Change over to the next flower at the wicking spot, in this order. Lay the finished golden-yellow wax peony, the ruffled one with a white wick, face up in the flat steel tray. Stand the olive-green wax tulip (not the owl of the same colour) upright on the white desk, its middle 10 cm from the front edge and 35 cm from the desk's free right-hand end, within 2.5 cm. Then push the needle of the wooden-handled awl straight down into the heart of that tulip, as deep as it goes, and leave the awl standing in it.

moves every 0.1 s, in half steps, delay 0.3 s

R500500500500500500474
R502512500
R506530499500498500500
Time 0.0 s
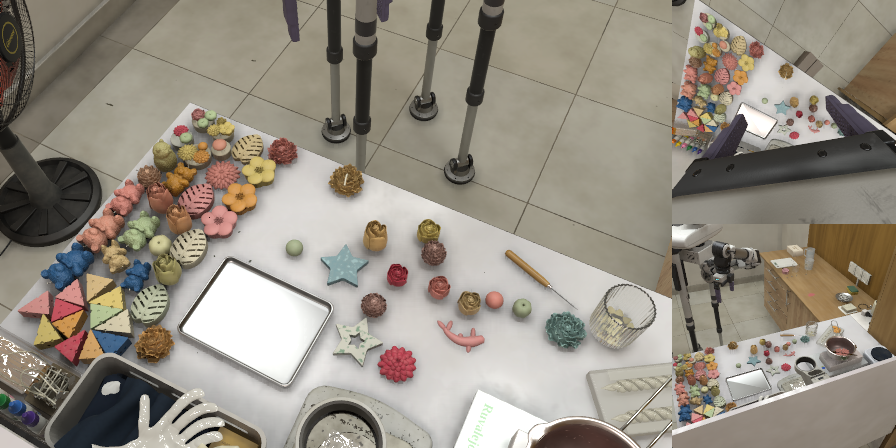C557 R499641419499600500596501529110e576625445

R511556498502490502500
R513578496503482505500
R513586496505474505500
R513582498507468505500
R511574498507464507500
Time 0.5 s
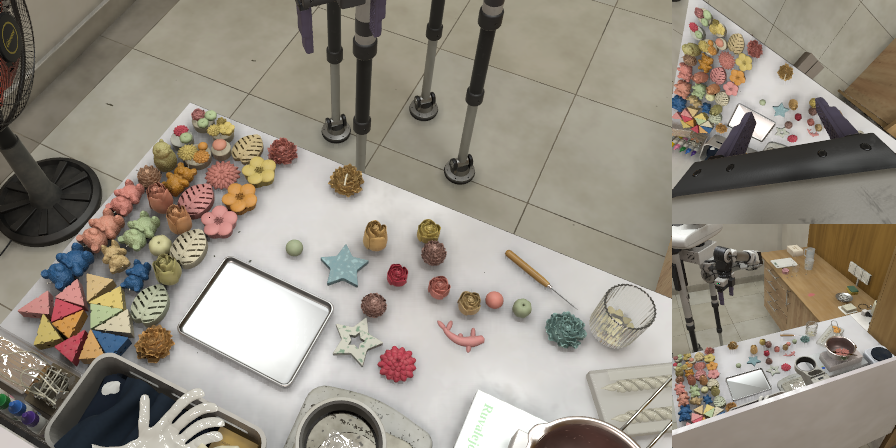C557 R501651419498600501594502535084e581630444

R511570498507462507500
R508568499507464507500
R506566499509464508500
R506568499509464508500
R506568499507464507500
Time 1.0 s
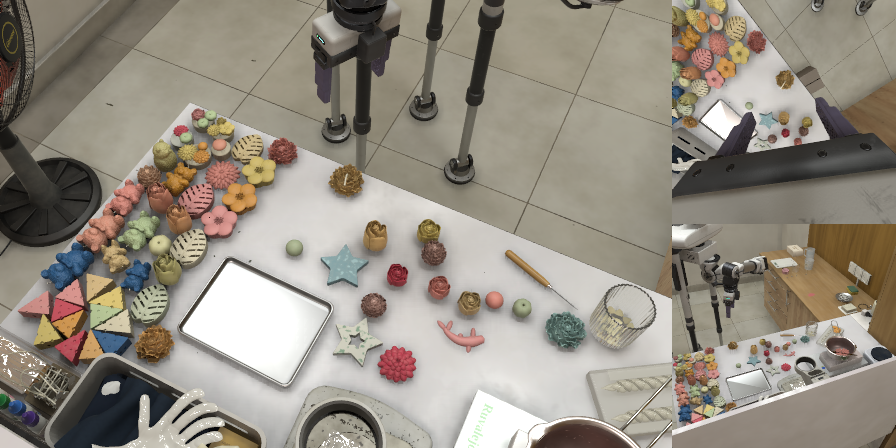C557 R503671418491599505578504562084e591640443

R506568499507464507500
R504568499506464509500
R504568499506462509500
R502568500507462507500
R500574500507464507500
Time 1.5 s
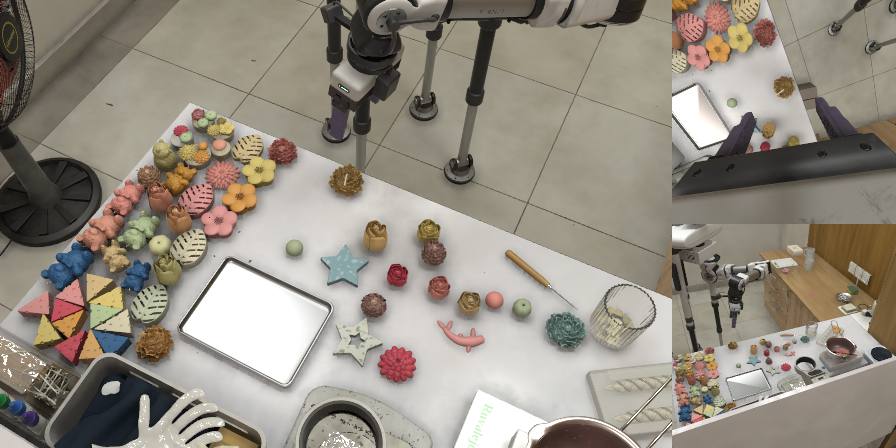C557 R505688418482598507555504584084e599649443

R500584500507466507500
R498590502505472505500
R491590502504480503500
R489578502502490502500
R491558502
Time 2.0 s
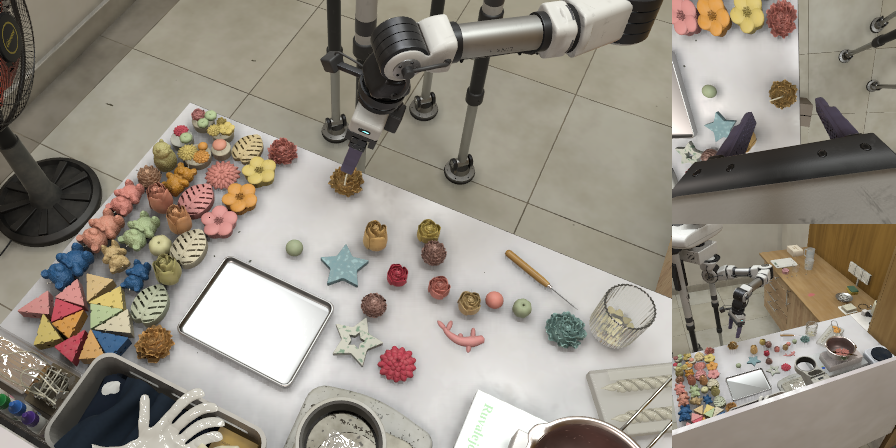C557 R505708418474596507527501596084e605659445

R494532501
R496514501
hold
hold
R500500500
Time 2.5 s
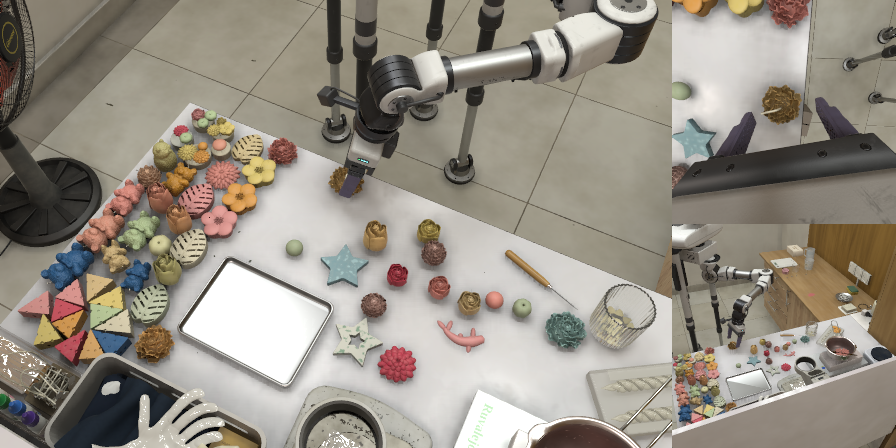C557 R503721418473596506522500598084e605665444

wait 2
R500500500500496500495
R498504500500484500500
R498508500500470500500
R496510499500464500500
R496510497500462500500
R496510499500464500500
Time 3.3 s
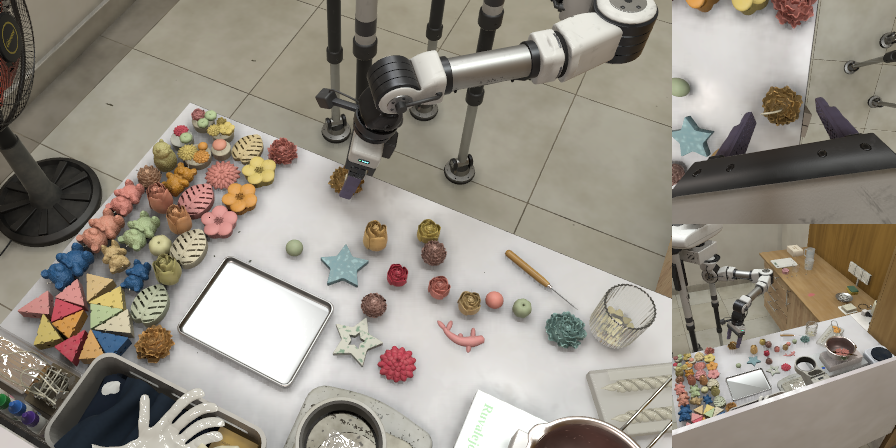C557 R502722418473596503512500599084e605665444

R496510499500464500500
R496510499498462500500
R496510499498466500500
R496510499500478500500
R496510499
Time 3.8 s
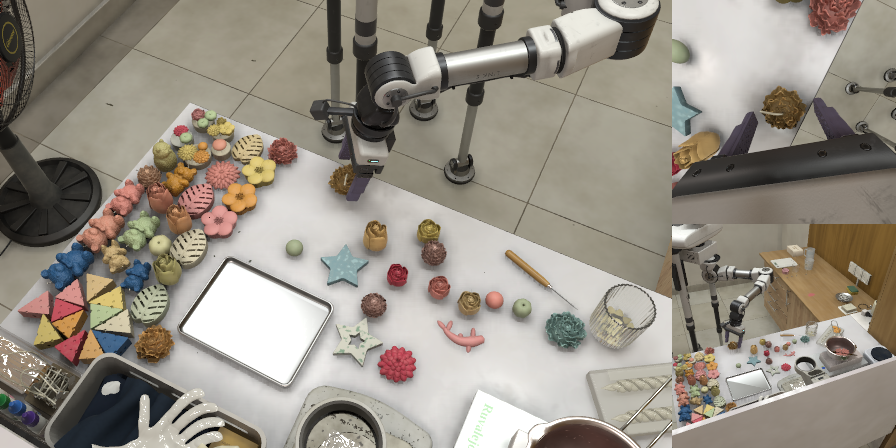C557 R501724418473596494479500598079e605663444

R496510499
R498510500
R498510500
R500510500
R500500500
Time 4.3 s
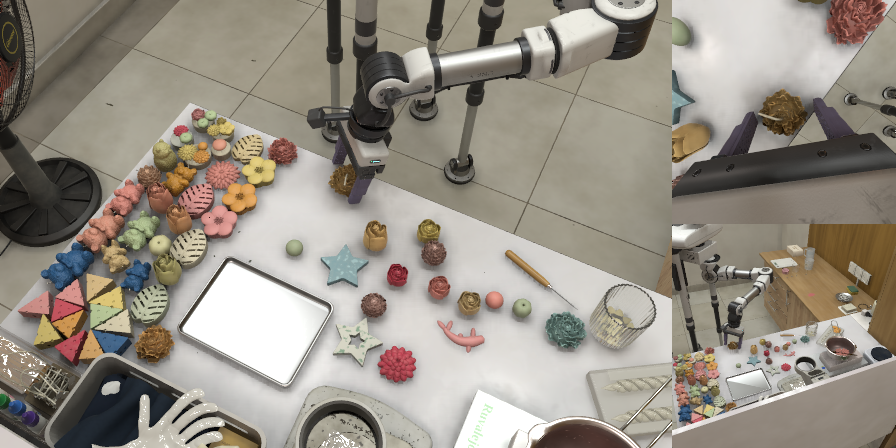C557 R500727418474596492470500595079e604663444

hold
hold
hold
hold
hold
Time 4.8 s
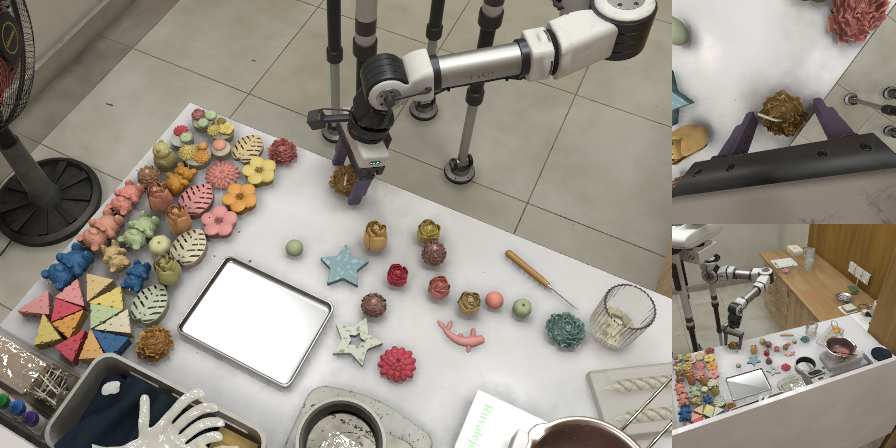C557 R500727418474596492470500595079e604663444

hold
R498498500
hold
hold
hold
R500500500500500500492
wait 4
R500500500500500500492
hold
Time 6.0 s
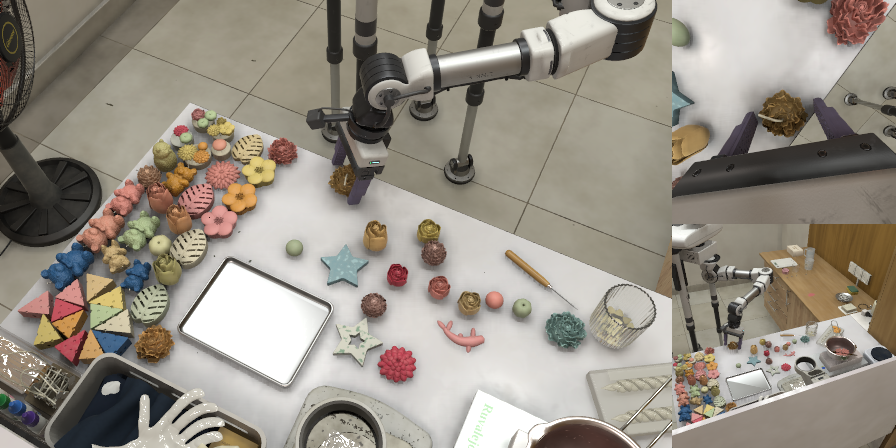C557 R500727418474596492470500595071e604663443

R500500500500500500492
hold
R502500500500500500492
R500492500
R500476500
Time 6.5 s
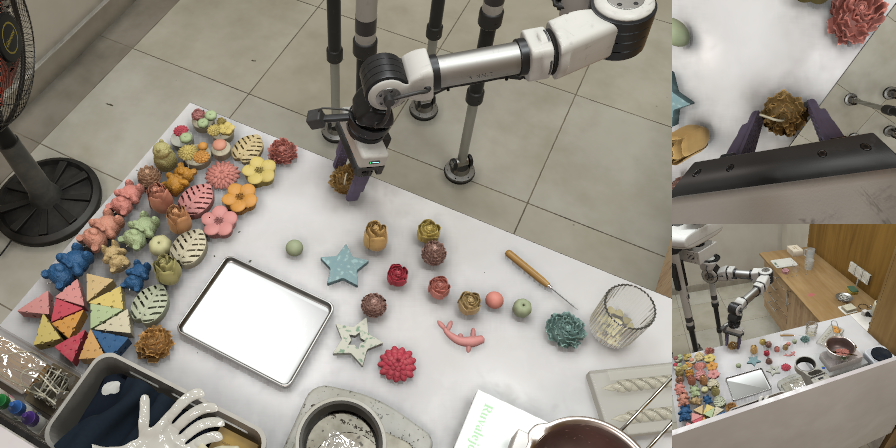C557 R500727418474596492470500595063e604663443

R497452495
R496430489500498500500
R485422471500492500500
R469424446500486500500
R456442421500478500500
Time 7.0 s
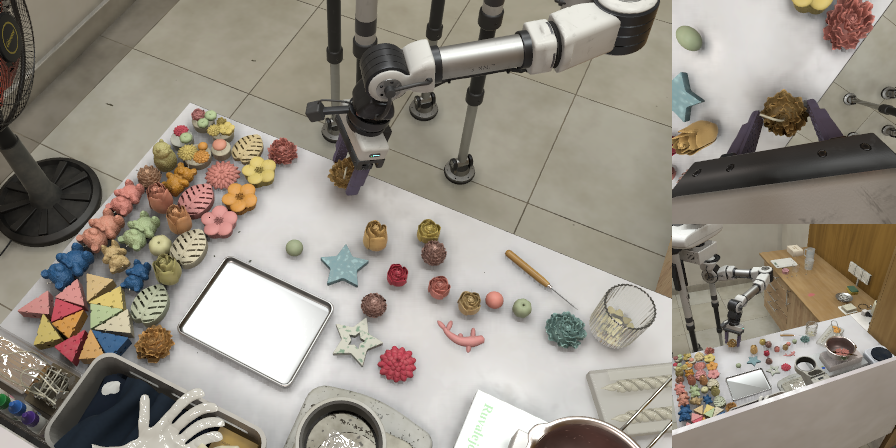C557 R500718417474596492469500595063e603659444

R448466405500472500500
R445486399498468500500
R446496397498468500500
R446498397496468499500
R446502395496466499500
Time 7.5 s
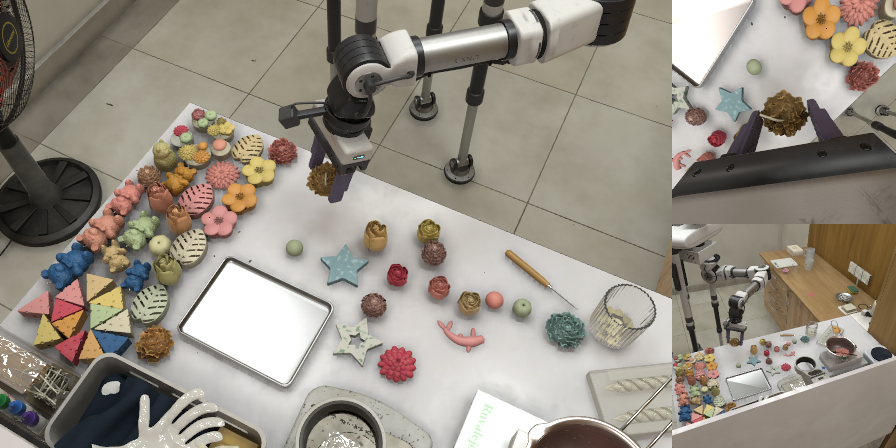C557 R489706398476596488452499588063e588653438

R444504394496466499500
R444508396498468500500
R447522401498470500500
R452544408498474500500
R463564426496482499500
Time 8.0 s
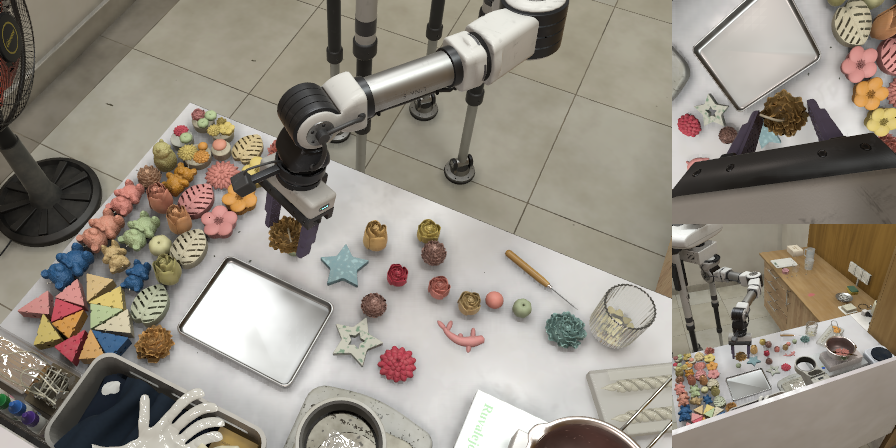C557 R475706372481596481429500571063e561654433

R478576455496490499500
R490570478
R498552491
R500534498
R502524500
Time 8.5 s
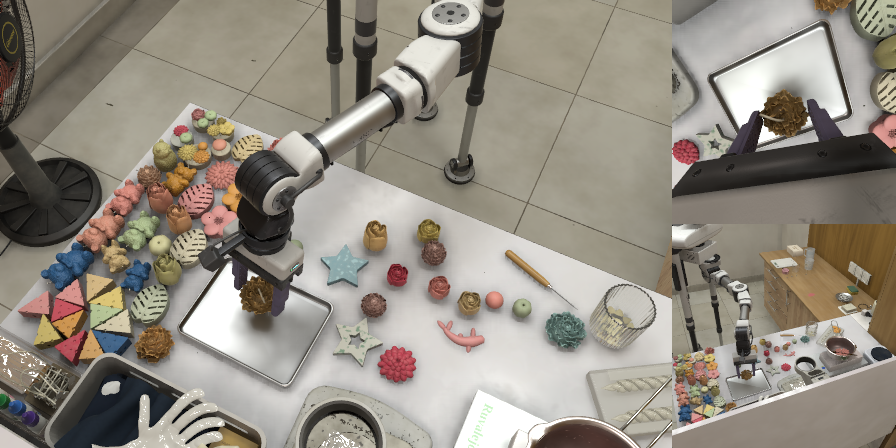C557 R467720357484596478420500560063e539664435

R500516498
hold
R500502500
hold
hold
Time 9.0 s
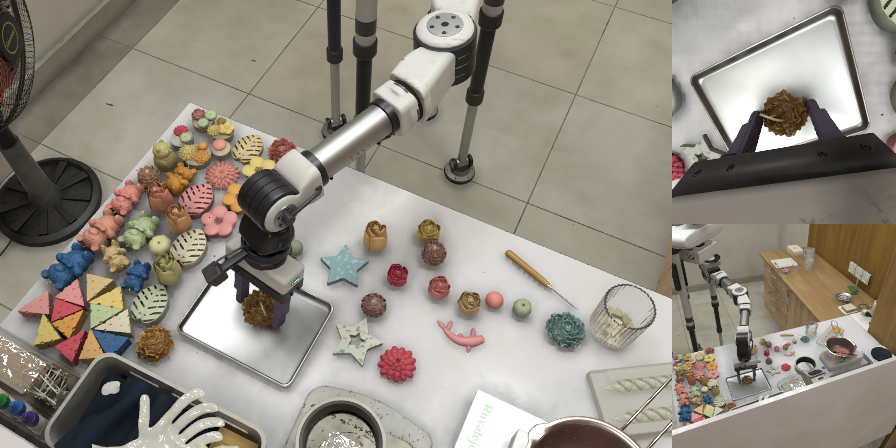C557 R467726356484596478420500560063e539667435

R500502500500500500516
hold
hold
hold
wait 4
R500498500
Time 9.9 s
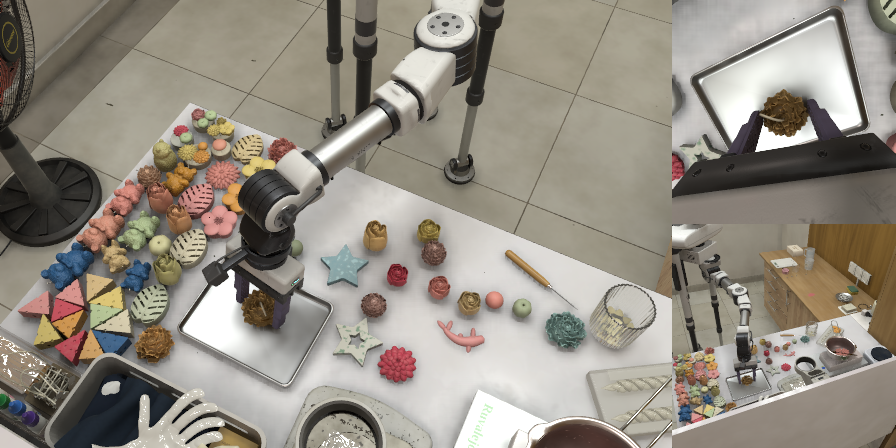C557 R467726356484596478420500560075e539667435

R500484500
R500464500
R500434500
R495416503500498502492
R477410514495498503500
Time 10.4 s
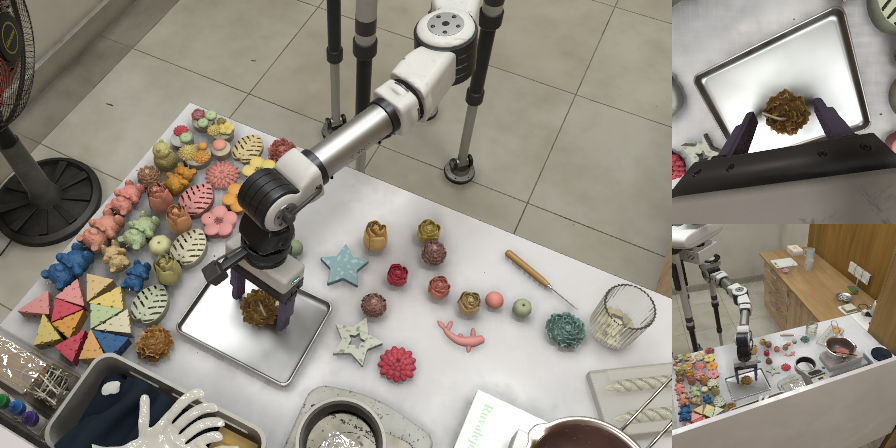C557 R467723356484596478420500560079e539666435

R456418529493496503500
R431440544491496504492
R417466554493494507500
R408490560493494507495
R406500560491494506500
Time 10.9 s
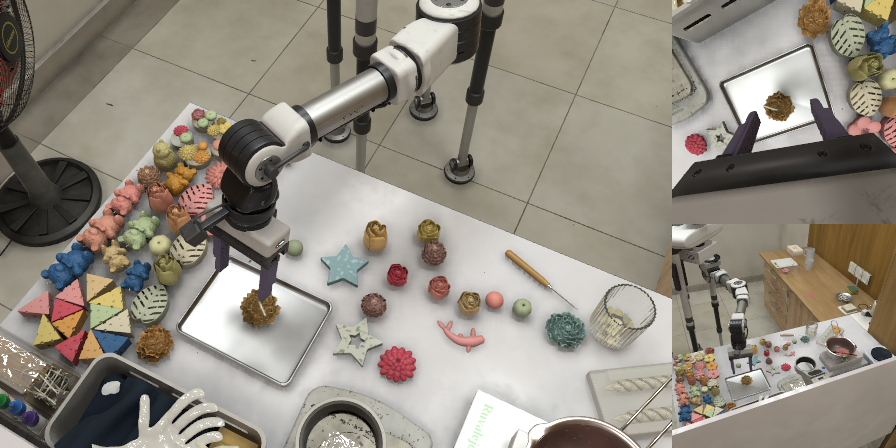C557 R459703362482595473418501558063e538655436

R411510555491496504500
R421516543495498505500
R442526526497498504500
R464528510
R484520499
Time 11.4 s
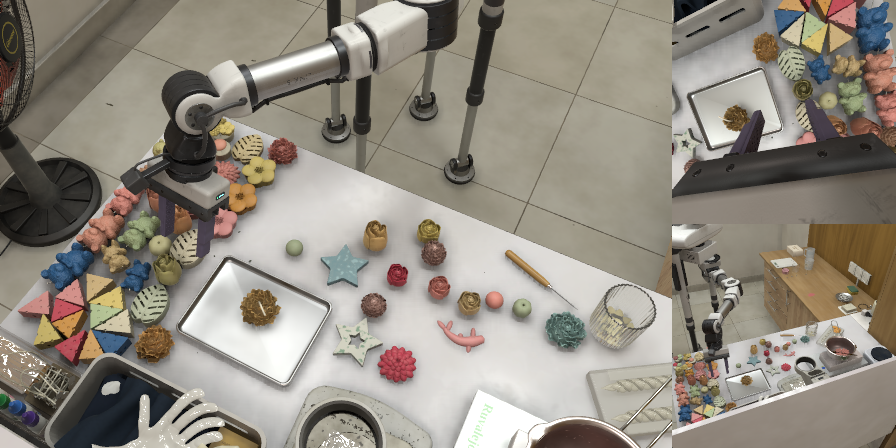C557 R437703375479592467416500554058e528654439

hold
hold
R500500500
hold
hold
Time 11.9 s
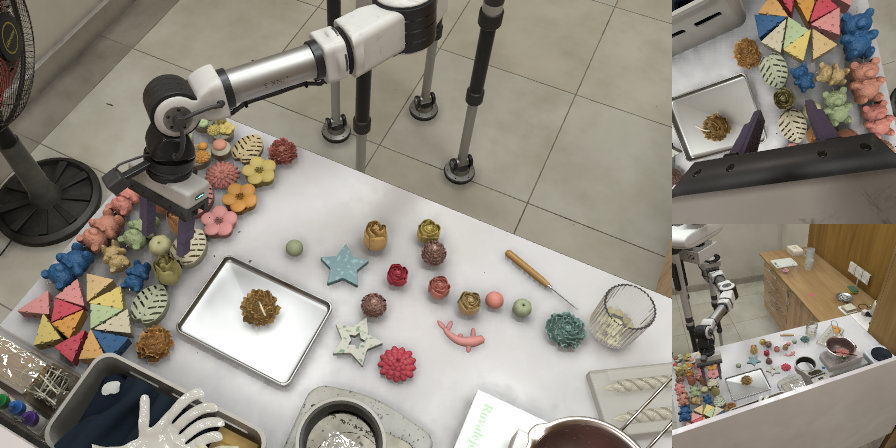C557 R432707377478591466416500554058e524657441

R498518491
R495536485
R491552480
R489550482
R491542484
R492530488
R497516493
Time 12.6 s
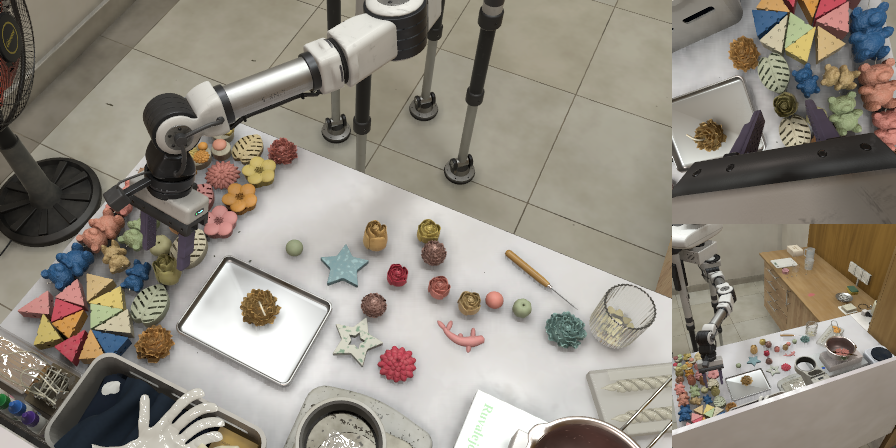C557 R430716373478592466416500554058e519662442

R496506497
hold
hold
hold
R500500500500502500492
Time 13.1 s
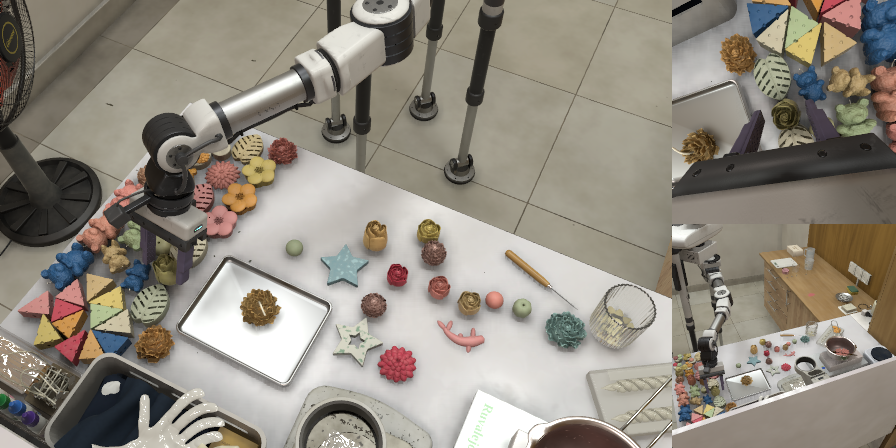C557 R429720371478591466416500554058e516665444

hold
R500500500500500500500
hold
hold
R500500500500500500492
hold
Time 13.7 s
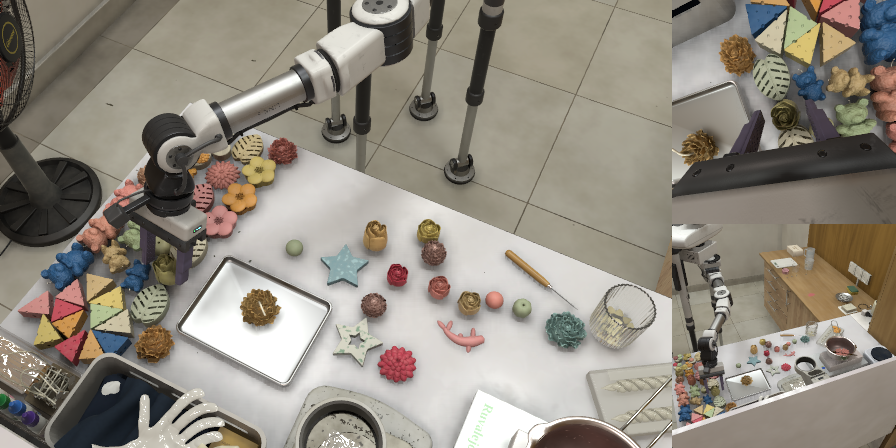C557 R429720371478591466416500554050e516665444

R500500500500500500492
hold
R500500500500500500492
hold
R500500500500500500492
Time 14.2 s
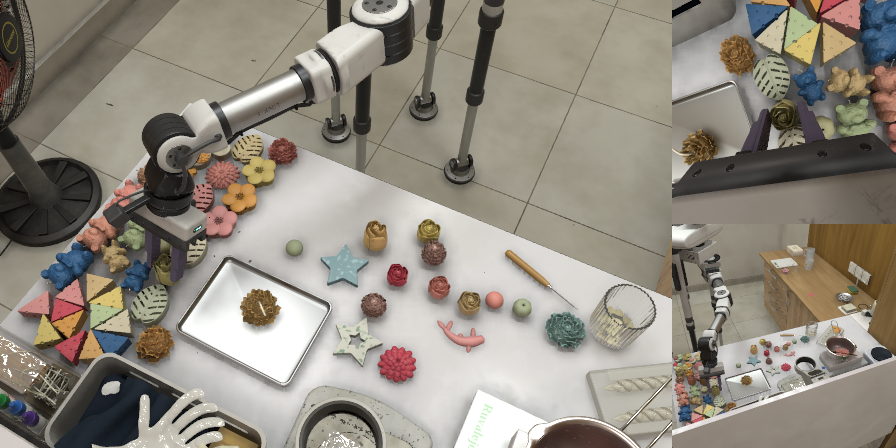C557 R429720371478591466416500554037e516665444

R500498500
R500484500
R500466500
R500442500
R502424502
R511408506
R524402513500496500500
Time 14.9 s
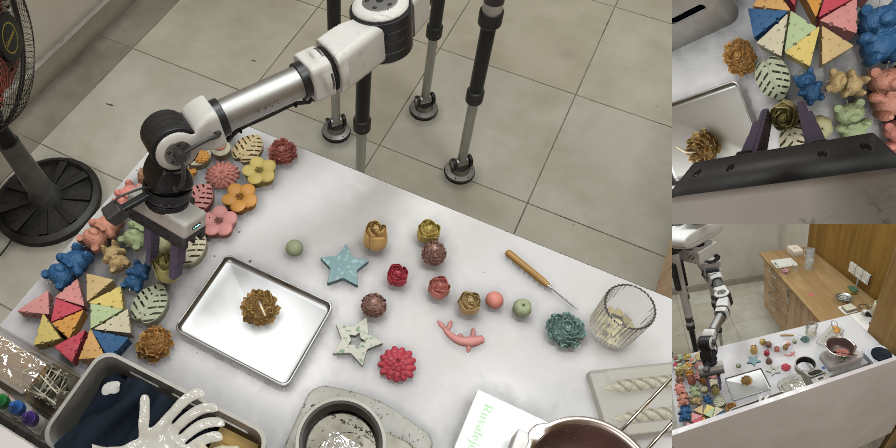C557 R429716371478591466416500554037e516662444

R551416523500494500500
R572440538500492500500
R591466547500488498500
R596484552502484498500
R598496554502484498500
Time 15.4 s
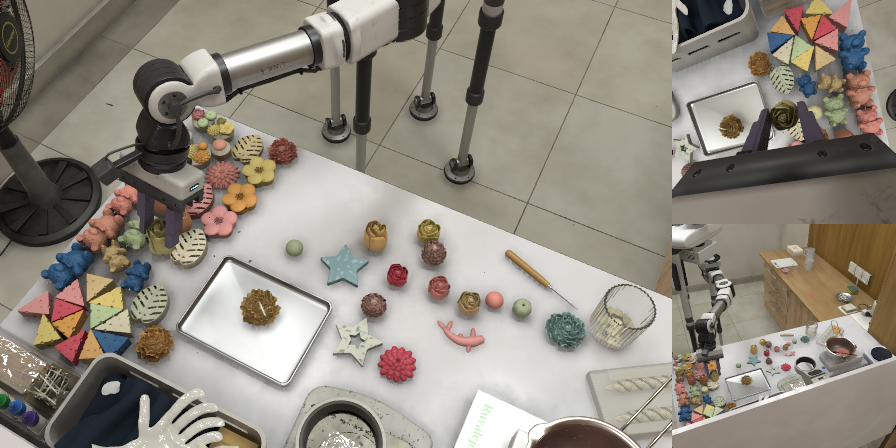C557 R436694375479591465415500552037e530649440

R600500553502484500500
R600502553502484500500
R600504553502484498500e601492502
R598506554502484498500e599510502
R598512552502484500500
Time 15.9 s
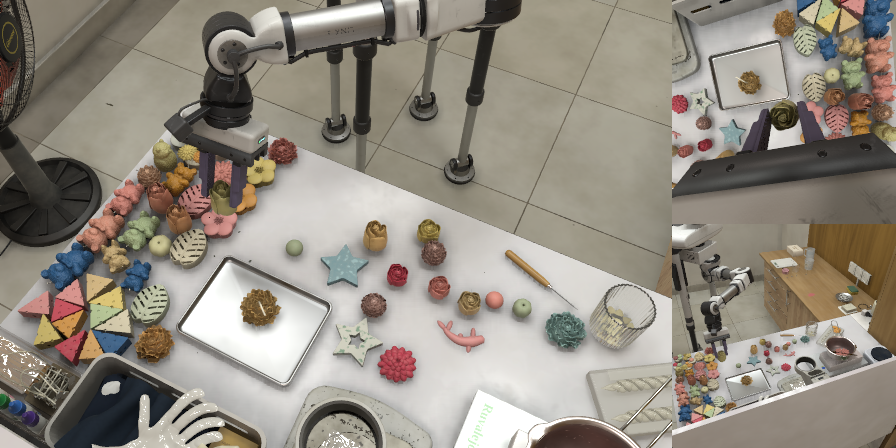C557 R460691388483591462409500540037e559639437

R593528549502484500500
R585548544502486500500
R561574532502488498500
R537594519500492498500
R515594509
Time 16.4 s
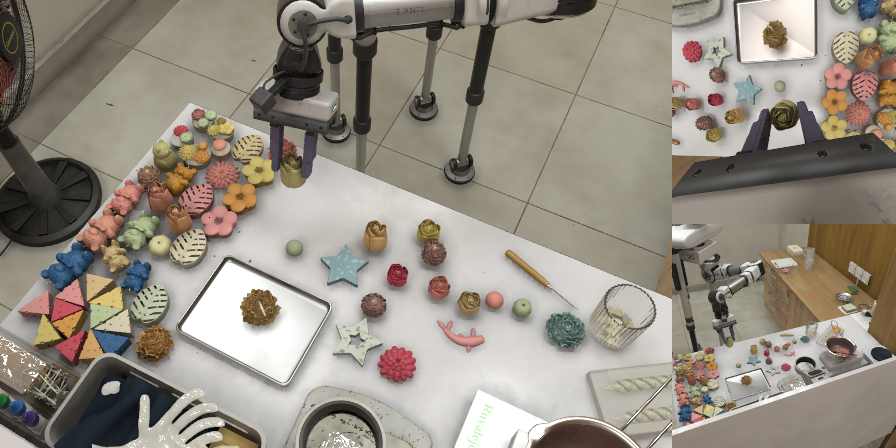C557 R484694401489591460404500528037e582640440

R505580505500498500500
R502556502
R500536500
R500522500
R500518500
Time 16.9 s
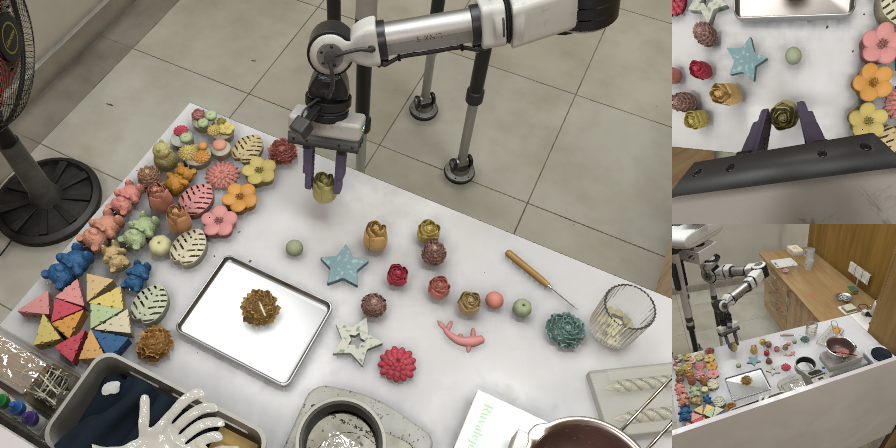C557 R491715404491591460403501523037e585648438

hold
R500504500
hold
hold
R500500500500500500518
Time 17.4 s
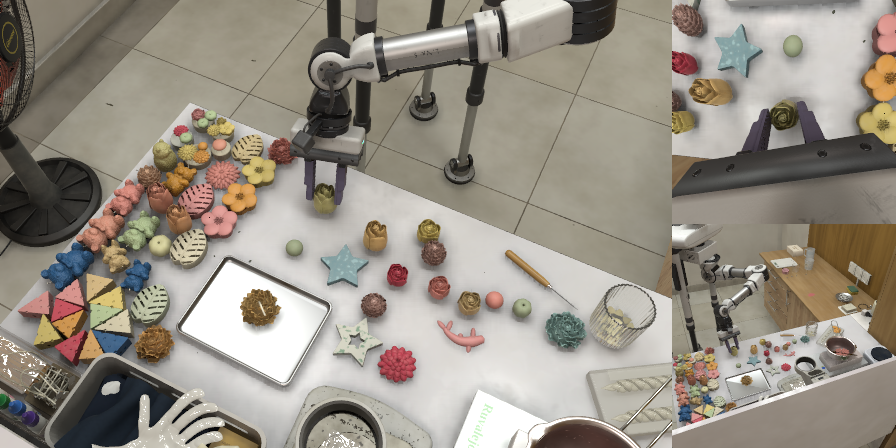C557 R491720404491591460403501523037e585650438

hold
hold
hold
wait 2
R500492500
R500474500
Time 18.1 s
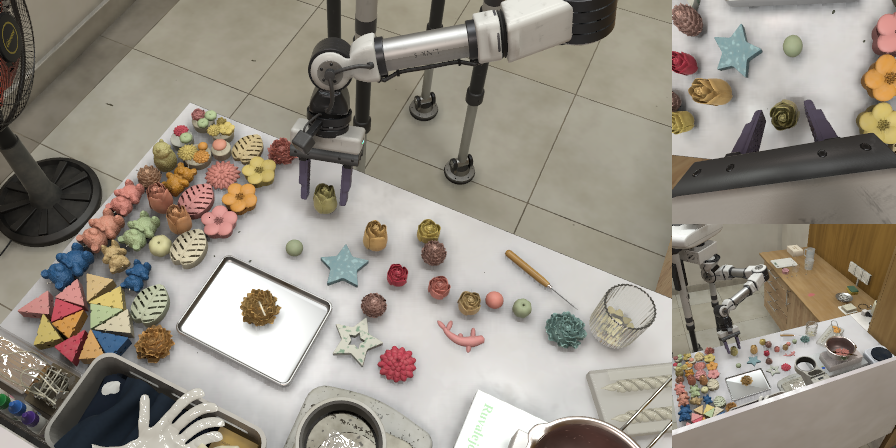C557 R491720404491591460403501523055e585650438

R502450498
R507426495500498500500
R525420488500494500492
R553426479498490500500
R578448472496484499500
R594470466496476499500
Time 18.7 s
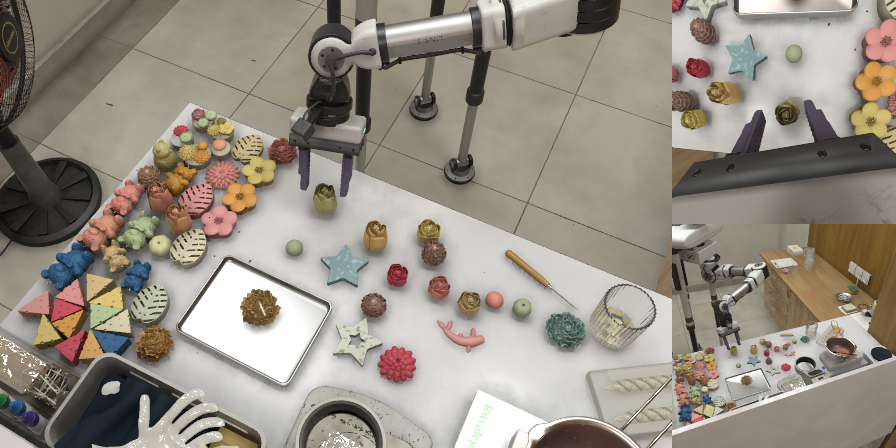C557 R492709404492591460402501522055e587644440

R599488461494468499492
R601498461492464497500e551512521
R598500463492462497493e546530515
R596502465492462497500
R598500465492462499500
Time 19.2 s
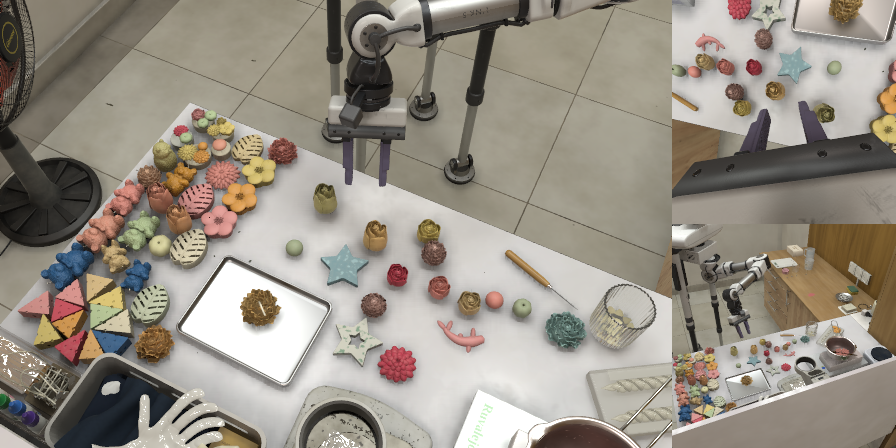C557 R513699396500590456400501502039e601640447

R598498465492464497500
R598498465492464497500
R596500465492462497500
R596500467492462499500
R598500465492462499500
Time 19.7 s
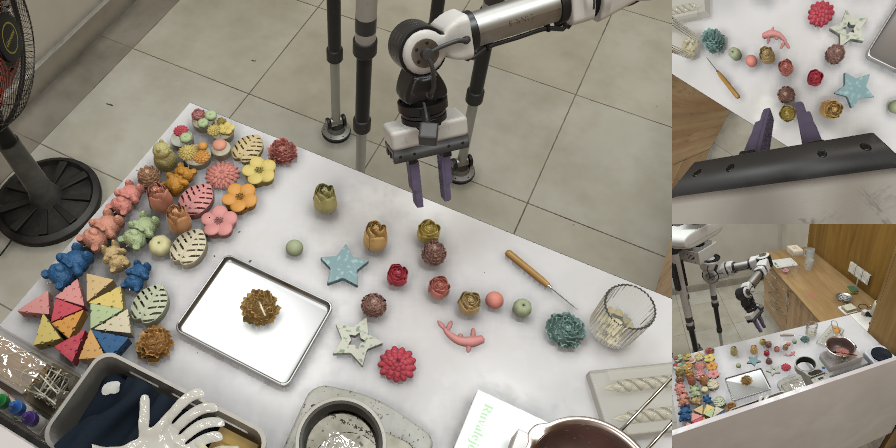C557 R538699386517587453405502470032e611642453

R598510465492466499500
R596522465494468497500
R580542472494474497500
R557562480496482497500
R530568489498490500500
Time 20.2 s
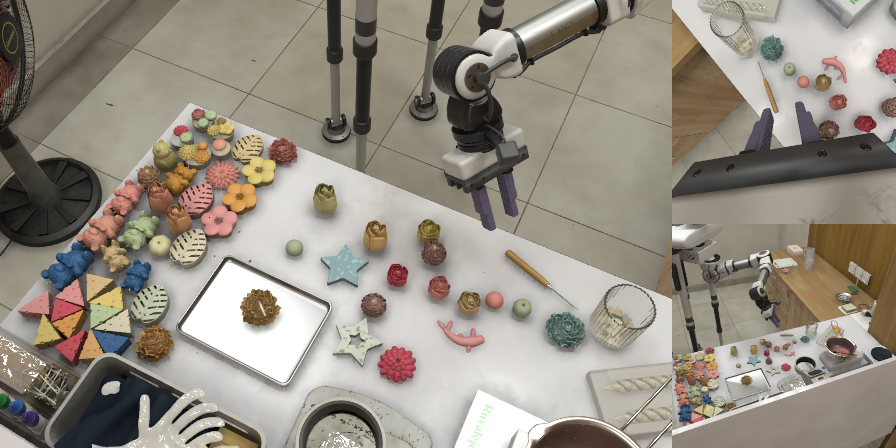C557 R563700377533583455419500441032e617643457

R513556496
R502534500
R498516502
R498506500
hold
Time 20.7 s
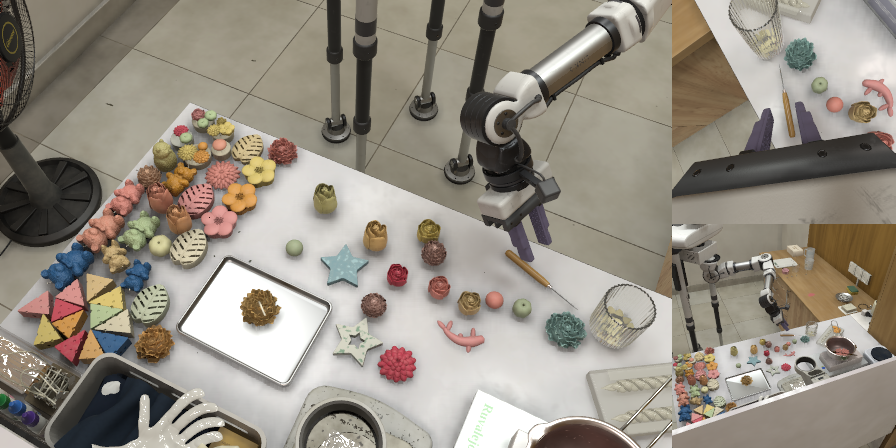C557 R573714374539582458427500432032e619650456

hold
hold
R505514493498502500500
R510528488
R512540488
R508540491500502498500
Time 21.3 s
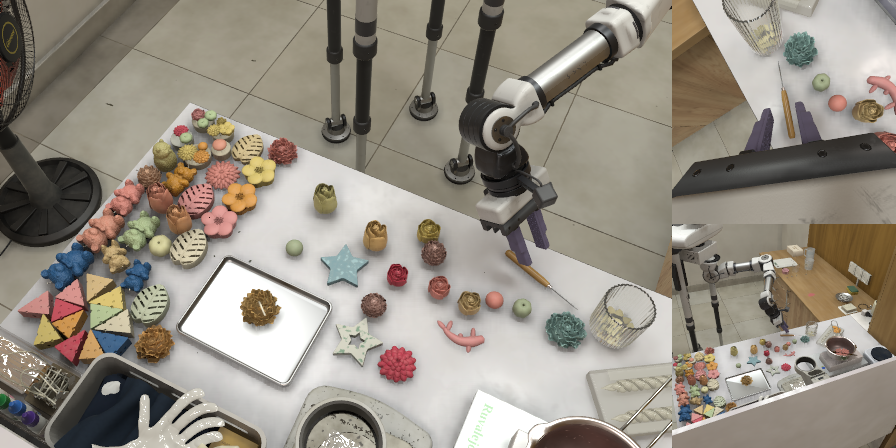C557 R573715374538582458426500432032e619651456

R505536495
R502528498
R500516500
hold
hold
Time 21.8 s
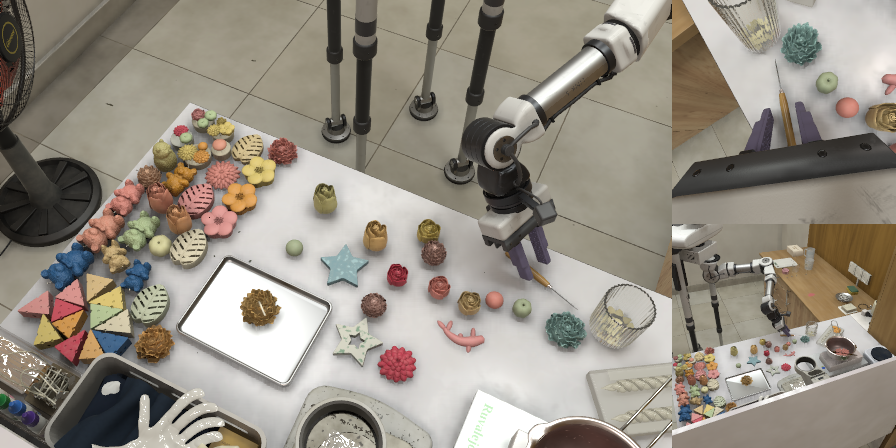C557 R575725371539582457425500433032e619656455

hold
R500500500500500500468
hold
hold
hold
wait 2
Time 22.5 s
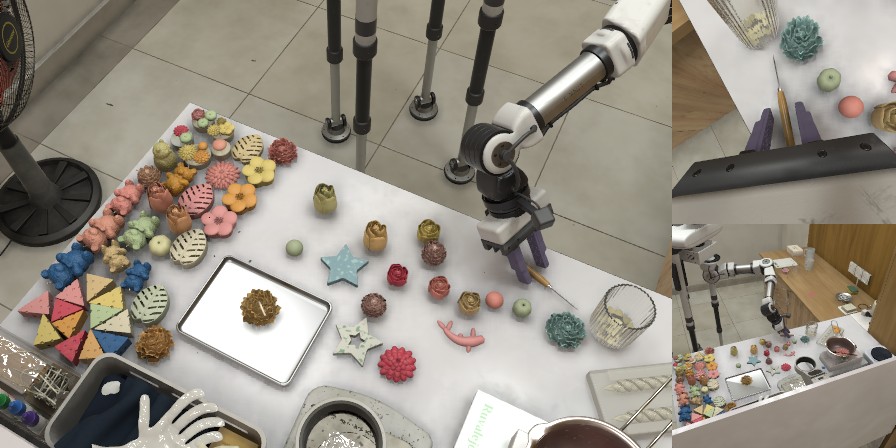C557 R575726371539582457425500433018e619656455

R500490500
R500474500
R500448500500500502500
R500424500504498503500
R493406505507498505500
